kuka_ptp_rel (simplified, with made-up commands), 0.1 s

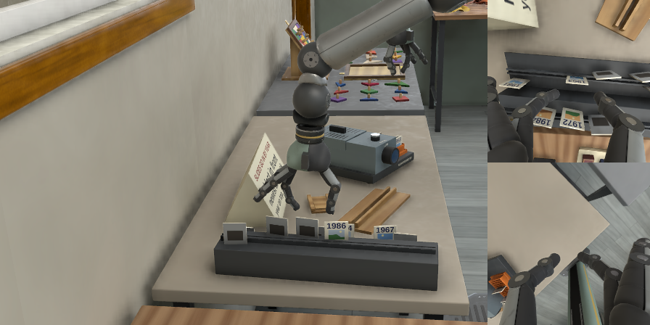R joints 100 85 -117 126 -76 -9 -95, 350 -411 192, 0 0 -100, -72 -70 0, 27, tips 0 -23 145, 23 99 132, 0 21 147, -23 103 129. L joints 88 54 -122 62 -55 14 98, 569 535 110, 7 -1 -100, -99 8 -7, 56, tips 0 51 145, 23 -103 128, 0 -23 147, -23 -103 128. Torso joints 845. Base. Camera 428 1895 702, 19 -92 -34, -98 -18 -6

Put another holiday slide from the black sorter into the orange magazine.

R: GRIP(27.1)
L: PTP_REL {A1 -0.58, A2 -0.34, A3 0.01, A4 -0.74, A5 0.41, A6 0.26, A7 -0.14}
L: GRIP(55.7)
